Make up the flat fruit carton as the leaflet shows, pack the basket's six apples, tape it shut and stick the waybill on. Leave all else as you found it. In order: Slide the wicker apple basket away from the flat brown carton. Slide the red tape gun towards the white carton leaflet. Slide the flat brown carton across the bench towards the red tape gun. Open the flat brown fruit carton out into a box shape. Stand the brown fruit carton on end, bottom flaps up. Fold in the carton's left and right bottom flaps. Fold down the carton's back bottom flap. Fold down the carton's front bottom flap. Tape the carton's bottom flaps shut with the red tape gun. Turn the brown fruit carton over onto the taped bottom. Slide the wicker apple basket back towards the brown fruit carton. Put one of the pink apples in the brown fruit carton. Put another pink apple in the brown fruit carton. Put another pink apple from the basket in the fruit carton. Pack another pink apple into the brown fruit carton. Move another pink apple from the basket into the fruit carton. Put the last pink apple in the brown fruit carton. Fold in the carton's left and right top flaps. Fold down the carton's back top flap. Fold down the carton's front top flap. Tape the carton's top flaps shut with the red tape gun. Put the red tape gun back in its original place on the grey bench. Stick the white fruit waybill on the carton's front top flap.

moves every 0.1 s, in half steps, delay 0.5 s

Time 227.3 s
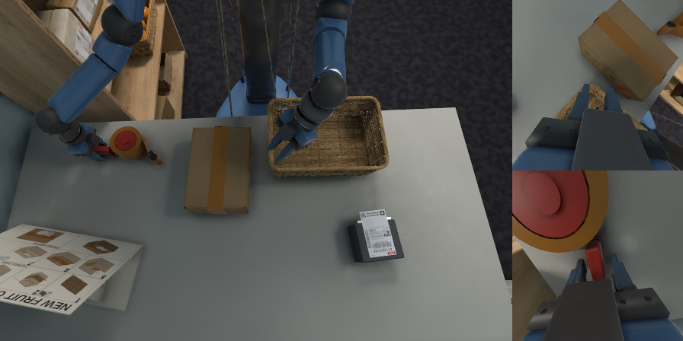C572 R355721337500600499500499400053e408637392 L506679319453583469445500583030e547650413

R501432503
R502430501
R502456501
hold
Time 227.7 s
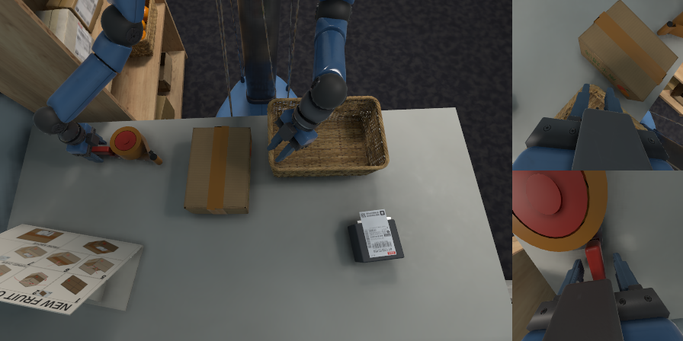C572 R355720337500600500500500400056e408637392 L506679319453583470445500583030e547650413

hold
hold
hold
hold
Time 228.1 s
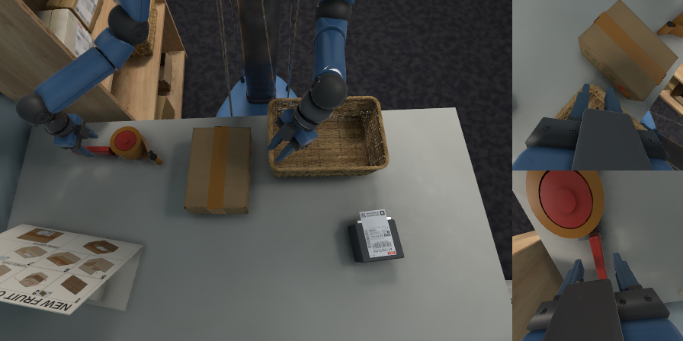C572 R355706337500600499500499400056e410639395 L506679319453583469445500583030e547650413

R548482472492492498464 L480456514493490508500
R595466444483486493500 L460412530486478513500
R612460438482484492500 L454396536482474515500
R614460439481482489500 L454394536483474518500
R614460439481482489500 L454396536482472520500
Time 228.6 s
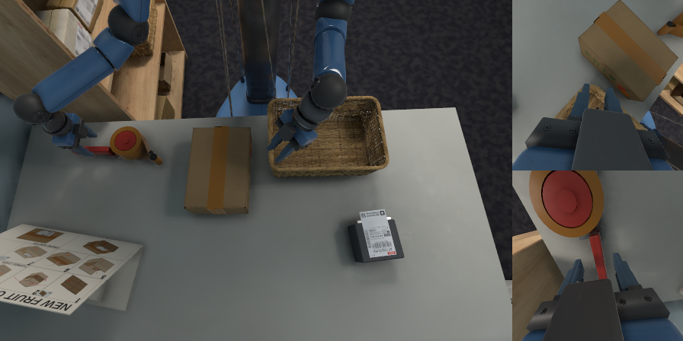C572 R355705337500600500500500400056e410639395 L506679319453583470445500583030e547650413

R613460436479482488500 L453396533482472520500
R613462436479482488500 L454396531483474518500
R610462437479480488500 L459404532485478514500
R612460438479480488500 L475442520491486508500
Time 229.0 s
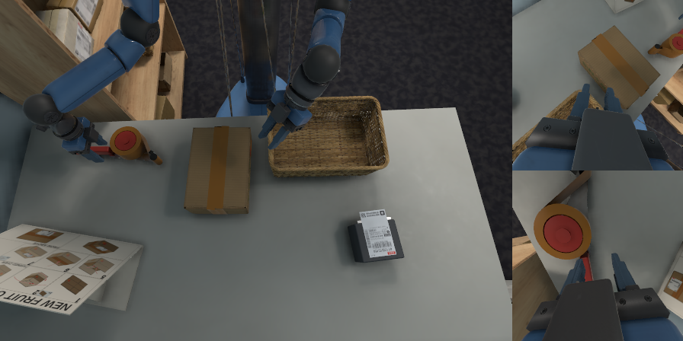C572 R374698326505599489510488401036e420643397 L498660325452575454432502574030e547651422

R612458438477482487500 L492480507
R612458438476480489500 L500498500499500502500
R615458437476480489500
R615458437477480487500
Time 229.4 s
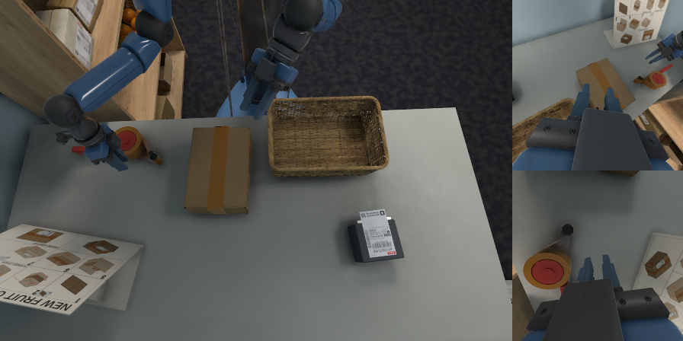C572 R399690312516596475522472406020e427645396 L488637332455560435418501558030e546651425

R612458438477480487500
R611458439476480489500
R611458439476482489500 L500500500
R611456439477482487500
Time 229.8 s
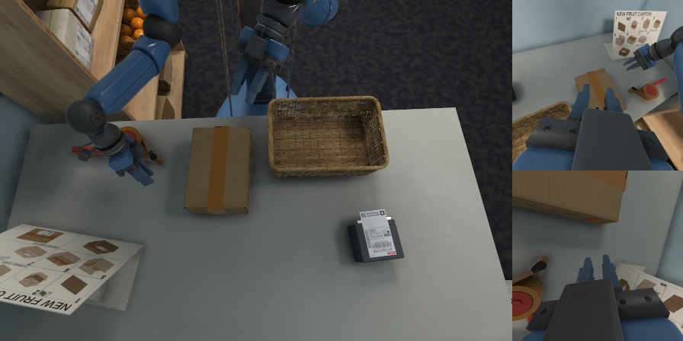C572 R421682300527590464531457415020e431645395 L486632334456557431416500554030e545651425

R613456440479480488500
R612456438478482490500
R612456438478482490500
R611456439480482491500
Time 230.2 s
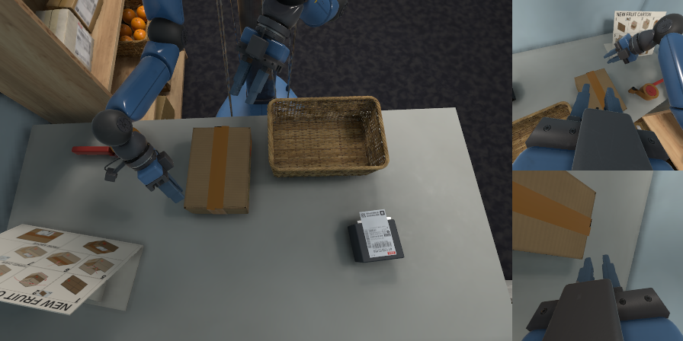C572 R447673286540580455539441429020e436643389 L486632334456557431416500554030e545651425

R610456441480484491500
R610456441481484489500
R603458446483484490500
R561474466487492495500
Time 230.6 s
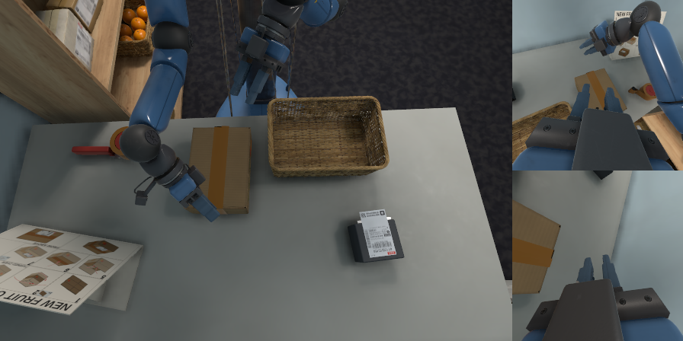C572 R472663273553568450542427446020e441639381 L486633334456557431416500554030e545651425

R519492488
hold
hold
hold
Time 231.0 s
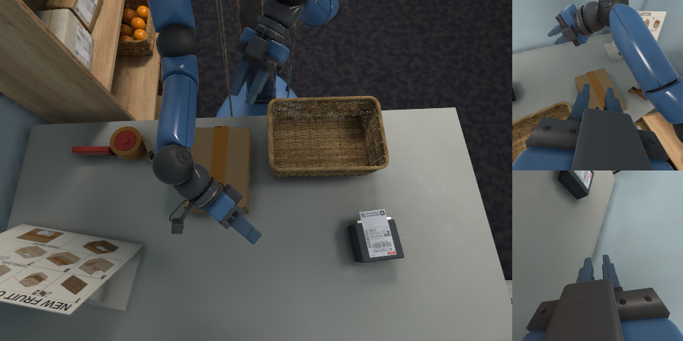C572 R497654260565556449542417463020e449630369 L486633334456557431416500554030e545651425

hold
hold
L501500498
hold
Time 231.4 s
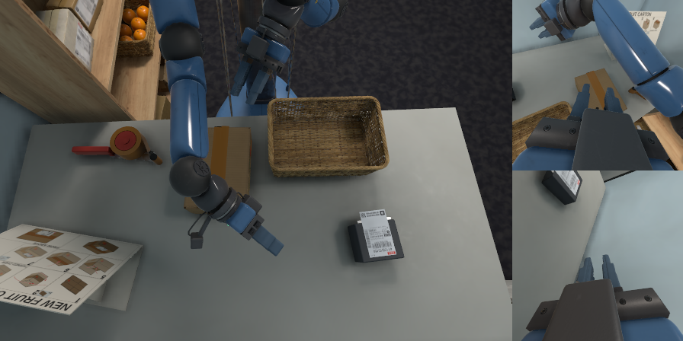C572 R505650255568552448541414469020e452626365 L486633334456557431416500554030e545651425

L500498500
hold
hold
B499499504
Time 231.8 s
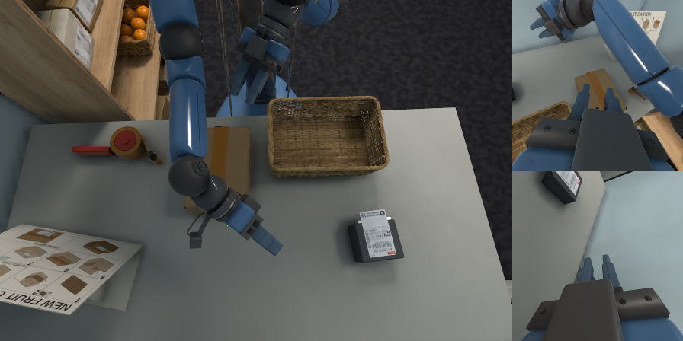C572 R505650255568552448541414469020e452626365 L486633334456557431416500554030e545651425

B497496515
B493491531
B490486546
B488482557
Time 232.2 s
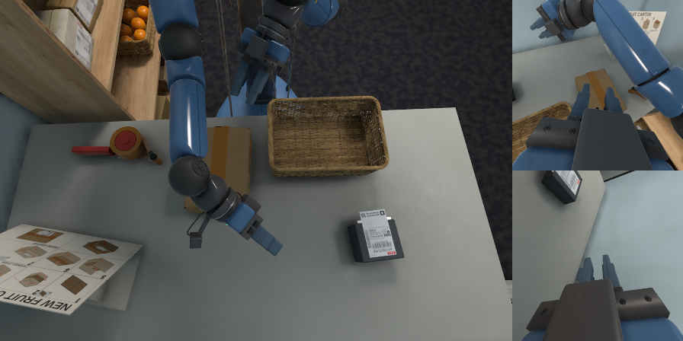C572 R505650255568552448541414469020e452626365 L486632334456557431416500554030e545651425

L497498505 B486479564
B486478567
B486479567
B488481561
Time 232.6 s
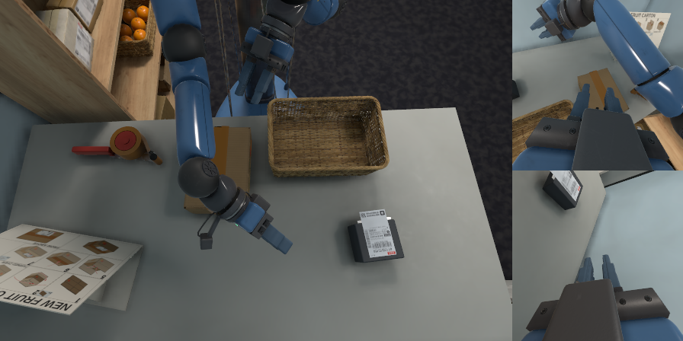C572 R515651258571552453543414472020e456626364 L491633335460557428413500549030e543651431

B489484552
B492488540
B495493525
hold
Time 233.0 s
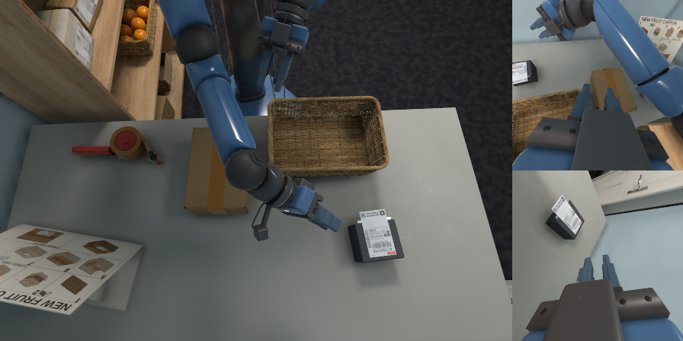C572 R543650272579552468548414481020e464626363 L504632342475557422405500530030e536651447

hold
hold
hold
hold
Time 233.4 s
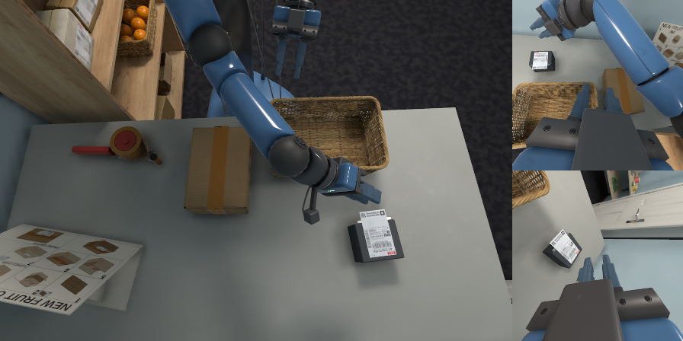C572 R562650284583552480550414488020e470626363 L513632349487557419401500516030e530651456

hold
hold
R500506500e500506500 L500506500e500506500
R500518500e500518500 L500518500e500518500
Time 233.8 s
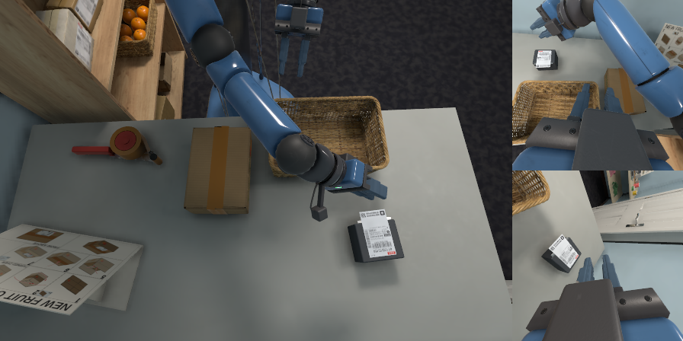C572 R562650285583552480550414488020e470626363 L514633349488557419401500515030e530651456

R500530500e500530500 L500530500e500530500
R500538500e500538500 L500538500e500538500
R500546500e500540500 L500546500e501542505
R500548500e500540500 L500548500e500542507
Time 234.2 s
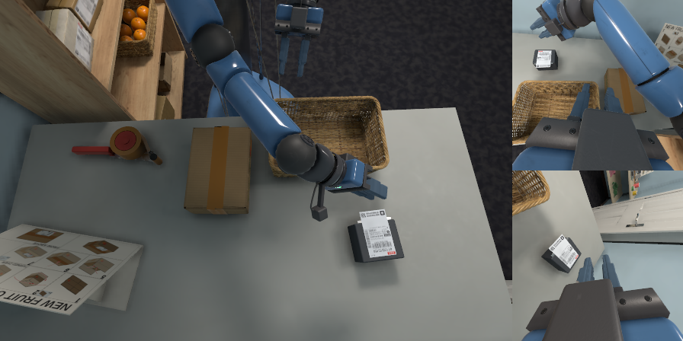C572 R562650285583552480550414489020e470626363 L513633349488557419401500515030e530652456

R500546500e500540500 L500546500e501540505
R500538500e500540500 L500540500e500540500
R500536500e500540500 L499536502e501540498
R500538500e500540500 L499538502e500540500
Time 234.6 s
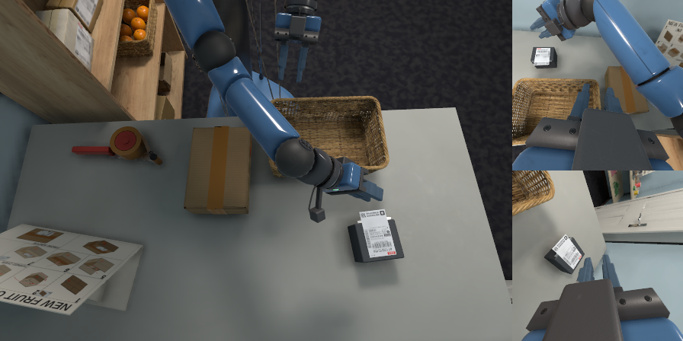C572 R562658285583552480550414489020e470634363 L513640349488557419401500515030e530660457

R500540500e500540500 L500540500e500540500
R500540500e500540500 L500540500e500540500
R499540502e500540500 L500540500e500540500
R499536502e500540500 L500538500e500540500
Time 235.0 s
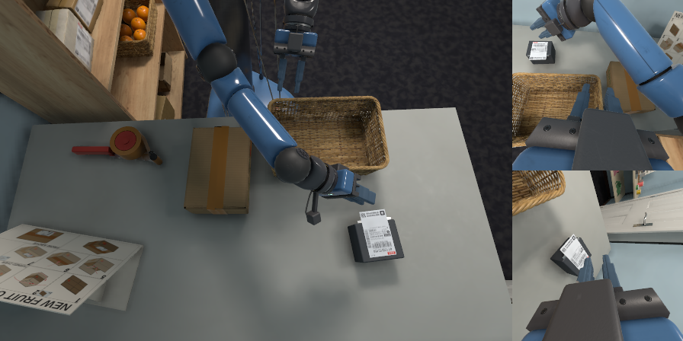C572 R562667285583552480550414488020e470641363 L513649349488557419401500515030e531666457

R500536500e500540500 L500536500e499540497
R500538500e500540500 L500538500e501540498
R500538500e500540500 L500538500e500540500
R500540500e500540500 L501540503e500540500
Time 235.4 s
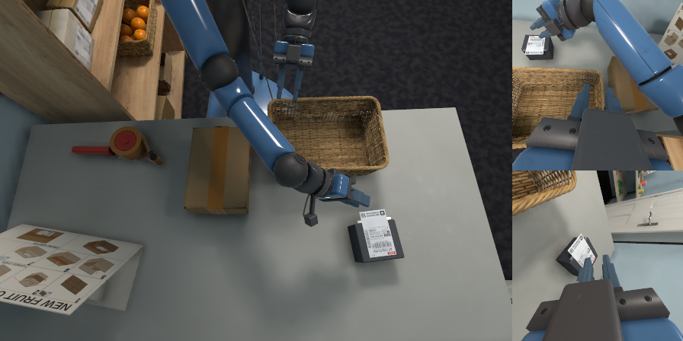C572 R562676285583552480550414489020e470650363 L513658349488557419401500515030e531675457

R500540500e500540500 L501540503e500542500
R500536500e500542500 L500536500e499540497
R500526500e500540500 L500528500e499540490
R500516500e500528500 L500516500e498526492
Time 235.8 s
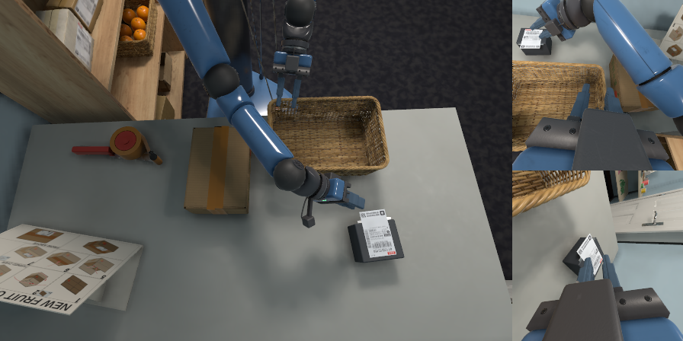C572 R562685285583552480550414489020e470659363 L513667349488557419401500515030e531684457

hold
hold
hold
hold
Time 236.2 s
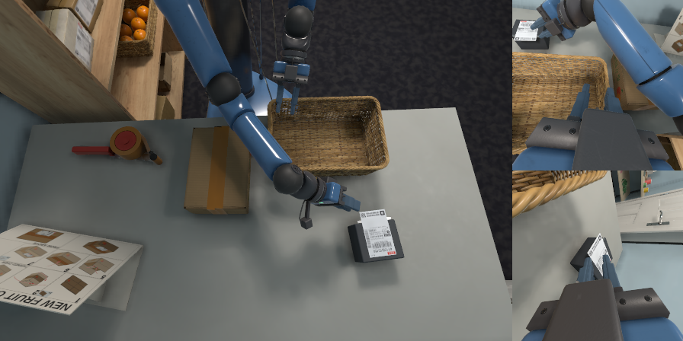C572 R562694285583552480550414489020e470668363 L514676349488557419401500515030e531693457

hold
R507520495500498496500
R515538490499498490500
R518544489498498492500
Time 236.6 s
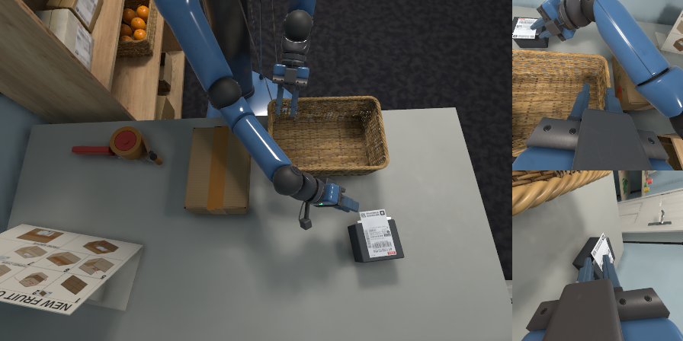C572 R562696285583552480550414489020e470671363 L514678349488557419401500515030e530697456

R521542491
R529524494
R531508495
R526502494
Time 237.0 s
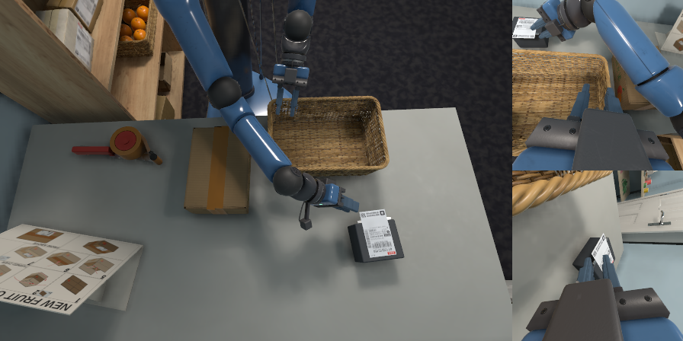C572 R563698284584551481549414489020e470671362 L514678349488557419401500515030e530697456

R521502496
hold
hold
hold
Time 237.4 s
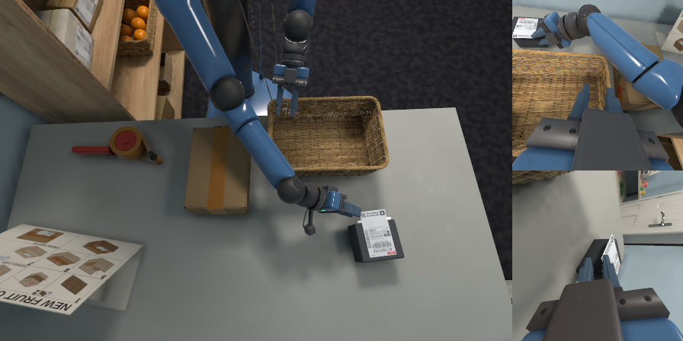C572 R568706282586547481546412490020e474665359 L514678349488557419401500515030e530697456

R500500500500500500480
hold
hold
hold
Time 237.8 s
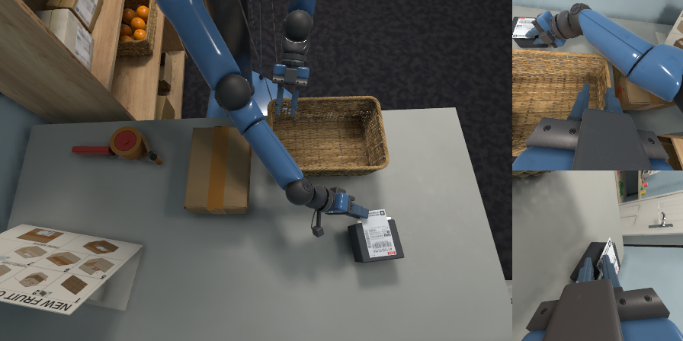C572 R573706281586547481546412490020e478659356 L514678349488557419401500515030e530697456

hold
hold
hold
hold
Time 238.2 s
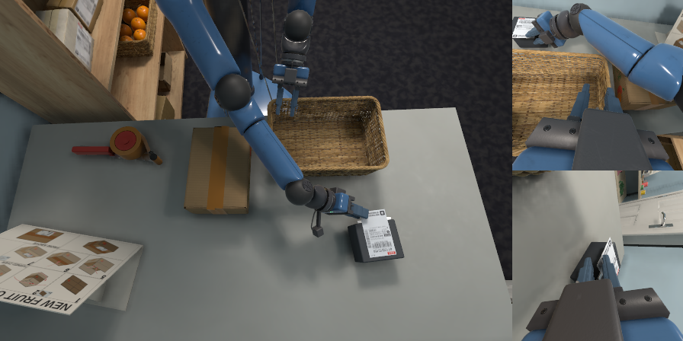C572 R573706281586547481546412490020e478659356 L514678349488557419401500515030e530697456

R496524502
hold
hold
R496484502 L487502490501508498470
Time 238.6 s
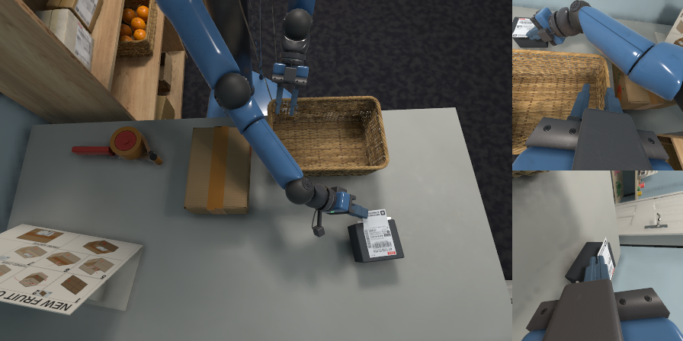C572 R573703281587545480544411492001e477659356 L513678349488557419401501515030e530697456

R489446503 L474504481503516499500
R454428504 L470502480503518499500
R418436506503500502500 L469500487502518497500
R395454511 L469502487502518497500
